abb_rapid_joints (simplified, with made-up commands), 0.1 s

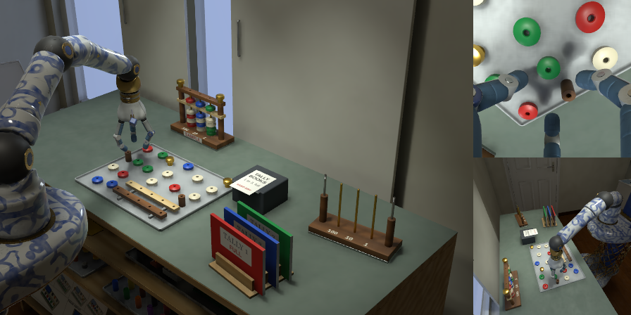R joints -40 64 -23 61 25 59 -101, 593 286 79, 0 0 -100, -44 90 0, 55, tips 0 -36 147, 31 18 147, -31 18 147. Torso joints 571. Base. Camera -457 -1228 1029, 61 62 -49, 71 -71 -1
MoveAbsJ [-39.5,64.0,-23.4,61.2,24.8,59.2,-100.7], v10, fine, tool0;
g_MoveTo 55.0;
Set_thumb [0.0,-35.7,146.8];
Set_index [30.6,17.7,146.7];
Set_middle [-30.7,17.7,146.7];
Set_torso [570.5];
Set_base [0.0,0.0,0.0];

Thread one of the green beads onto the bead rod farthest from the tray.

MoveAbsJ [-39.1,65.4,-22.9,60.8,24.9,58.2,-101.0], v60, fine, tool0;
g_MoveTo 48.4;
Set_thumb [0.0,-32.2,146.3];
Set_index [27.1,15.2,146.2];
Set_middle [-26.7,15.2,146.2];
Set_base [0.0,-0.1,0.0];
